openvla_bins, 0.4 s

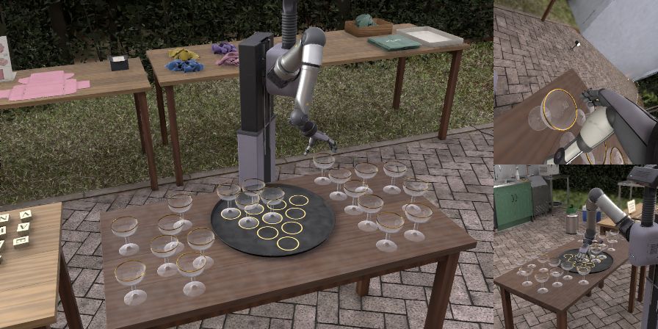R 294 -49 1957, 3 88 48, 95 -17 27, 81, tips 12 -21 98, 18 100 98, 3 100 99, -11 100 95. Base. Camera 1055, -3 -88 -48

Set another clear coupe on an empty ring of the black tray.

141 120 142 127 95 110 255 128 128 128 128 128 128 128 128 128 128 128 128 128 128 128
